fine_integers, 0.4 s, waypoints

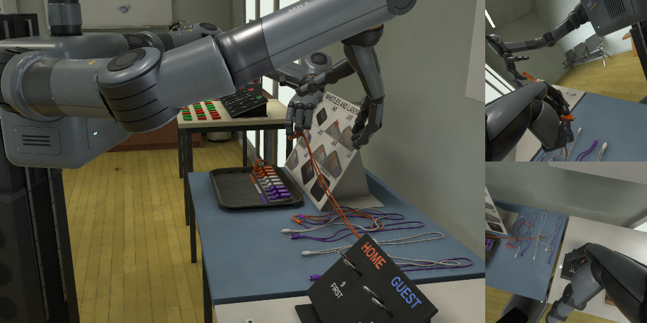R 589 -137 385, -62 24 -74, 78 15 -61, 96, tips 17 -13 122, 29 106 123, 6 107 125, -18 107 121. L 498 236 238, -8 -28 -96, 10 95 -29, 0, tips 17 -33 108, 25 -54 109, 6 -45 66, -13 -42 59. Base. Camera 597 -975 558, -18 94 -30, 98 18 -1
58933,-13703,38496,-16705,-17814,3555,9600,1685,-1268,12194,2906,10601,12348,560,10693,12458,-1797,10683,12107,49849,23626,23840,-1758,-30405,4501,8,1680,-3276,10778,2454,-5380,10912,560,-4489,6580,-1346,-4231,5874,0,0,0

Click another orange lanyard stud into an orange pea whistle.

58899,-13748,38483,-16711,-17821,3554,9600,1683,-1258,12197,2905,10594,12350,560,10686,12460,-1797,10676,12109,48604,31398,31875,3244,-32559,9234,0,1779,-3617,10632,2459,-5017,10739,560,-4480,6603,-1332,-4173,5912,0,1,-4
